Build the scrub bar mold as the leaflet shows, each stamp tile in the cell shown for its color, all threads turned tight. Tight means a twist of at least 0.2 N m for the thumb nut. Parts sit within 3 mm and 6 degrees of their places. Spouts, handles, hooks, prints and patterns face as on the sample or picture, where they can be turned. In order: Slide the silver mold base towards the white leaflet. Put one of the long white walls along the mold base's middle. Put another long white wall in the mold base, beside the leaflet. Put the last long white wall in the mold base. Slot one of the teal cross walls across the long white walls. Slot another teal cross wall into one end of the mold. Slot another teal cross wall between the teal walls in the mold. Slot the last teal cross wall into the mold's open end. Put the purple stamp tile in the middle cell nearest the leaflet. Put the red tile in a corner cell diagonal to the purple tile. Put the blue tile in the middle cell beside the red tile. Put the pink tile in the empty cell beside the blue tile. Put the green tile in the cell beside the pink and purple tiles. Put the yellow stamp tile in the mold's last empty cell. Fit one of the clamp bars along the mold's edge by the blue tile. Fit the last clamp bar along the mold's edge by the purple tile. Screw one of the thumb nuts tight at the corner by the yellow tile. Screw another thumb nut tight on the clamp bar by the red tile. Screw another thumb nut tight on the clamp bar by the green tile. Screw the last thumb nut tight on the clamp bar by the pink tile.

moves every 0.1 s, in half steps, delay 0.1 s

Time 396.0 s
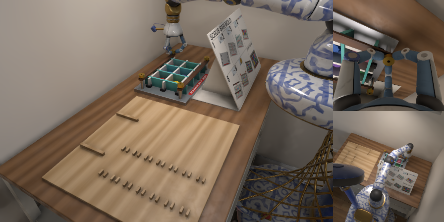C536 R506616528500600500552500585023t500480633i517509633m483509633e556535466

R500500500500404500500e504498501
R501500498500400500500i502501500
R501500498502400500500i501501500m499501500
R500500500502398500500m500501500
R498500500500398500500i500501500
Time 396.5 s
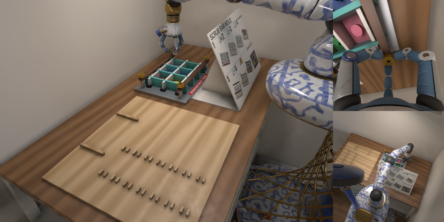C536 R506616528500600500467500594028t500478633i519510633m481511633e557533467

R500500500500400500500
R502498500500402500500e502496501
R500498500500400500500
R500500500502398500500
R500500500502400500500
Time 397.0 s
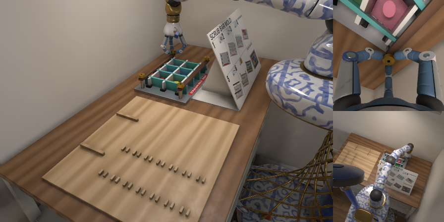C536 R506616528500600500403500526028t500478633i519511633m481511633e558532469

R500498500500400500500
R500500500500400500500
R502500500502400500500
R502500500502400500500e502494501
R500498500500400500500
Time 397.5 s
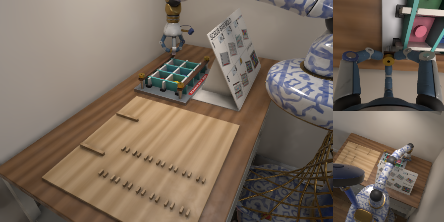C536 R506616528500600500424500435028t500478633i519511633m481511633e560530471

R498500500500398500500
R500500500502400500500
R501498498502400500500
R500498498500410500500t500506500i495497500m505497500
R500500502500432500500t500510500i491495500
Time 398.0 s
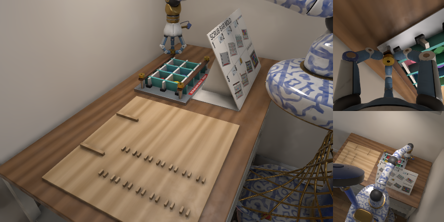C536 R506616528500600500511500401028t500478633i519511633m481511633e562528473

Rt500505500i496497500
R500500498500514500500t500499499i499499499m502499499
R500502498500554500500t500501497i497497496m505497496e493504489
R500500500500584500500t500504496i494497495m507496495
R500500500498598500500t500506497i492497495m508495495
